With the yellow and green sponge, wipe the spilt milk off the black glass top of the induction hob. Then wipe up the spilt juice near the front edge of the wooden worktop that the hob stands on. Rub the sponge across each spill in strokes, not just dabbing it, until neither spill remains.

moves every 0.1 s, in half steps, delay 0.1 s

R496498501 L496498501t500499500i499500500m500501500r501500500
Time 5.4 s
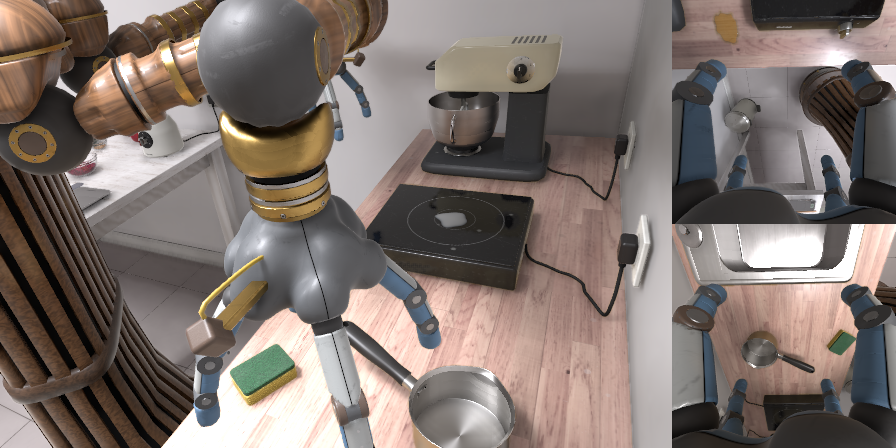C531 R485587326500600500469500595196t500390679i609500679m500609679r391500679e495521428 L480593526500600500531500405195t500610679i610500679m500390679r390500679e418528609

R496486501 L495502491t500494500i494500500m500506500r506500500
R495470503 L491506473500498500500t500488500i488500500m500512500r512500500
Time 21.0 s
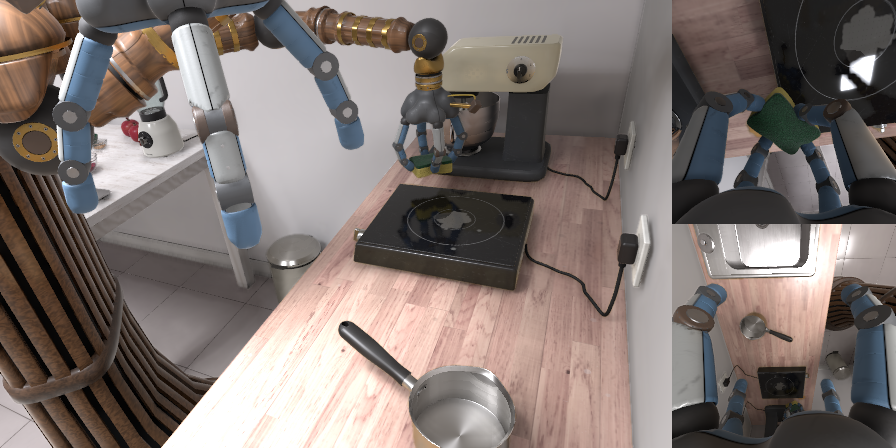C531 R471536337500600500469500595196t500390679i609500679m500609679r391500679e483494436 L542622514500600500516500401044t500531680i549500680m500468681r451499680e452541568

L493550589500476500500
L492570570500482500500
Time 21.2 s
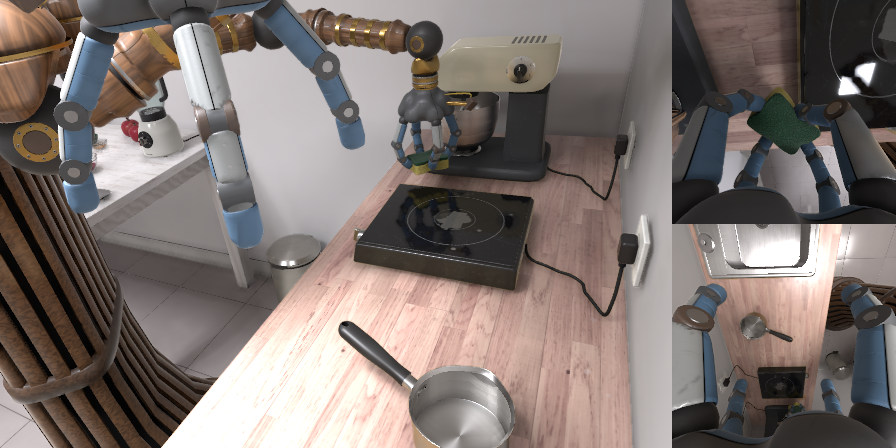C531 R471536337500600500469500595196t500390679i609500679m500609679r391500679e483494436 L541626527500600500528500404044t500531680i549500680m500468681r451499680e449542574

L494580549500486500500
L495576528
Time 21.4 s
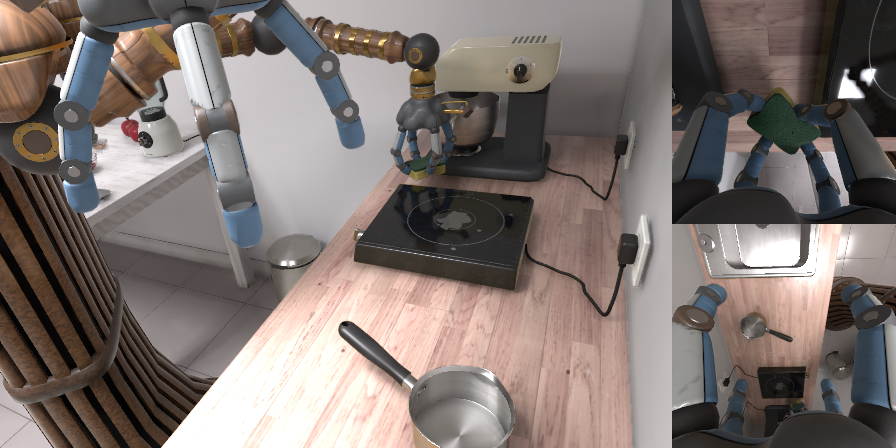C531 R471536337500600500469500595196t500390679i609500679m500609679r391500679e483494436 L541634534500600499534500406044t500531680i549500680m500468681r451499680e447546578

L496564516502496499500
L496546507
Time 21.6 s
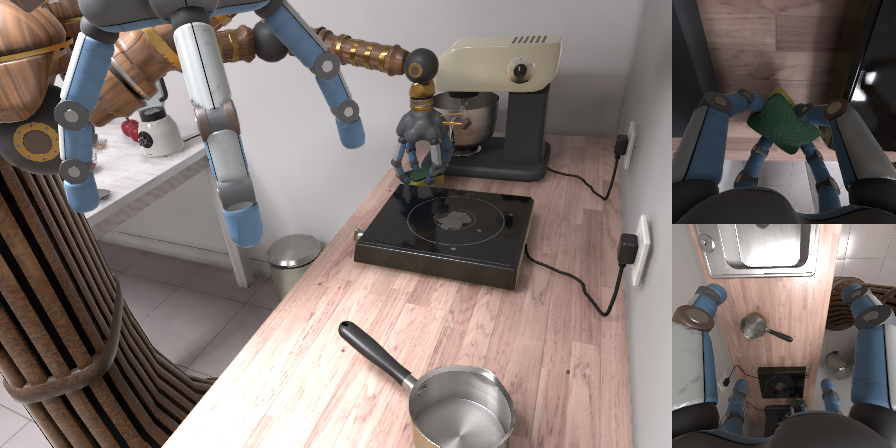C531 R471536337500600500469500595196t500390679i609500679m500609679r391500679e483494436 L541643537499600499536500407044t500531680i549500680m500468681r451499680e447551579

L497530503
L496514501
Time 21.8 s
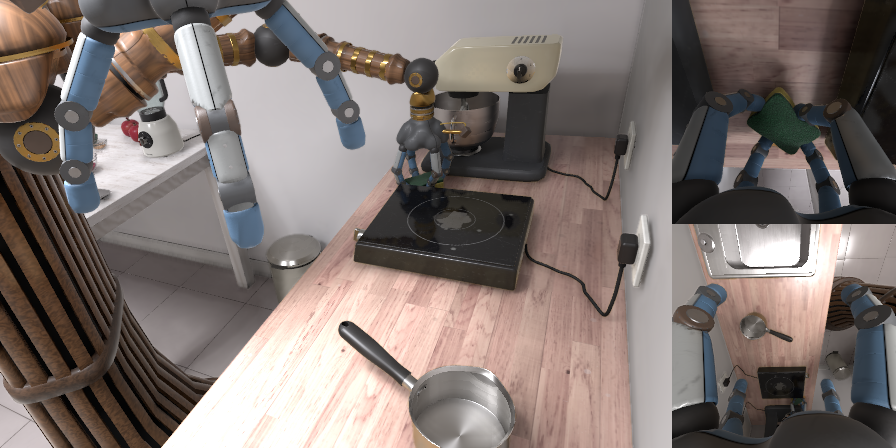C531 R471536337500600500469500595196t500390679i609500679m500609679r391500679e483494436 L541647537499600500537500407044t500531680i549500680m500468681r451499680e447554578

hold
L498498501
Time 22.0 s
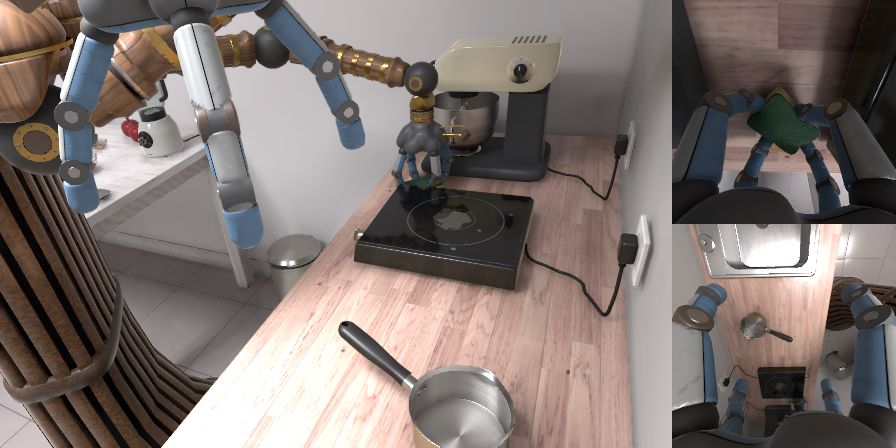C531 R471536337500600500469500595196t500390679i609500679m500609679r391500679e483494436 L541649537500600500537500407044t500531680i549500680m500468681r451499680e447555578

hold
hold
